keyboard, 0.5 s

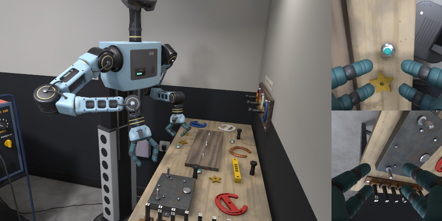R -62 463 823, 26 92 -29, 95 -20 24, 44, tips 19 -30 131, 19 30 131, -19 30 131, -19 -30 131. L 86 553 1245, 7 98 -17, -95 12 30, 32, tips 19 24 109, 19 -24 109, -19 -24 109, -19 24 109. Base. Camera 609, 1 30 95, 100 -3 0

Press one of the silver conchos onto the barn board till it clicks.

L> d4 f52 s3 i9 j4
